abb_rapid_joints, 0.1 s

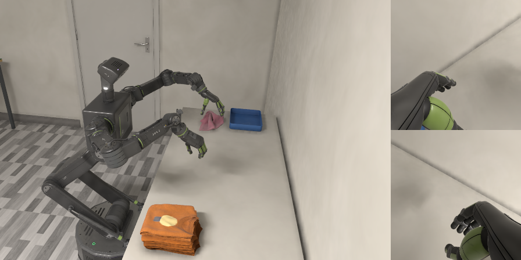R joints 108 57 -89 108 81 -71 58, 516 -201 986, 1 21 -98, 100 1 1, 29, tips 15 25 124, 21 69 125, 4 69 125, -12 70 122, -28 72 109. L joints 108 52 -87 100 79 -69 49, 558 205 1005, 8 -15 -99, -99 8 -9, 96, tips 15 13 123, 21 -104 125, 4 -106 125, -13 -107 122, -28 -104 102. Torso joints 286. Base. Camera 662 -1544 1827, -10 88 -47, 99 13 4
T_ROB_R: MoveAbsJ [108.4,56.7,-89.0,107.7,81.2,-70.7,57.6], vmax, fine, tool0;
T_ROB_R: g_MoveTo 29.2;
T_ROB_R: Set_thumb [14.6,24.5,124.1];
T_ROB_R: Set_index [21.1,68.7,125.4];
T_ROB_R: Set_middle [3.8,68.8,125.4];
T_ROB_R: Set_ring [-12.3,69.7,121.7];
T_ROB_R: Set_little [-27.6,71.8,109.4];
T_ROB_L: MoveAbsJ [107.8,52.4,-87.5,99.7,78.9,-69.0,48.8], vmax, fine, tool0;
T_ROB_L: g_MoveTo 96.0;
T_ROB_L: Set_thumb [15.1,12.5,122.9];
T_ROB_L: Set_index [21.4,-104.0,124.8];
T_ROB_L: Set_middle [4.4,-106.2,125.4];
T_ROB_L: Set_ring [-12.6,-106.8,121.6];
T_ROB_L: Set_little [-27.8,-104.4,102.2];
Set_torso [286.3];
Set_base [0.0,0.0,0.0];

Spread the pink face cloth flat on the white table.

T_ROB_R: g_MoveTo 29.5;
T_ROB_R: Set_thumb [14.8,24.6,124.1];
T_ROB_R: Set_index [21.1,68.8,125.3];
T_ROB_R: Set_middle [3.8,68.0,125.4];
T_ROB_R: Set_ring [-12.3,69.4,121.7];
T_ROB_R: Set_little [-27.6,71.2,109.4];
T_ROB_L: Set_thumb [14.9,12.7,122.9];
T_ROB_L: Set_index [21.5,-105.9,124.7];
T_ROB_L: Set_middle [4.4,-105.9,125.4];
T_ROB_L: Set_ring [-12.7,-107.3,121.9];
T_ROB_L: Set_little [-28.1,-104.9,101.4];
Set_base [2.7,62.4,0.0];
